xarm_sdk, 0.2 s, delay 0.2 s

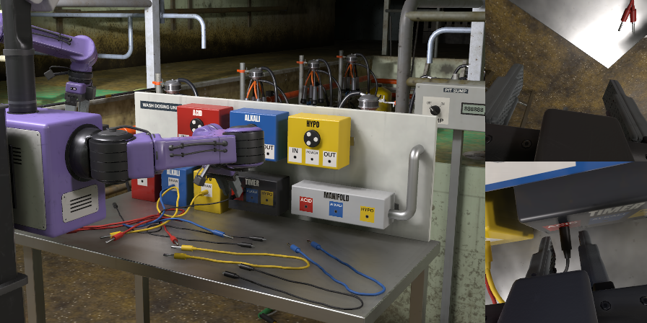R 643 -178 91, 57 0 -82, 1 -100 0, 30. L 442 232 282, -6 13 -99, -91 -42 0, 94. Base. Camera -996 -1213 610, 83 51 -22, 52 -85 0
right.set_servo_cartesian([643.2, -178.4, 91.2, -179.9, -35.0, 0.2])
right.set_gripper_position(268)
left.set_servo_cartesian([441.5, 232.3, 281.9, 179.9, 8.1, -65.0])
left.set_gripper_position(850)
base.move(0.0, 0.0, 0.0)

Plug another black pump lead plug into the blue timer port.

right.set_servo_cartesian([598.2, -201.8, 117.4, -179.9, -31.2, -15.6])
left.set_servo_cartesian([441.4, 232.6, 282.0, 179.9, 8.1, -65.0])
base.move(-0.1, 0.0, 0.0)
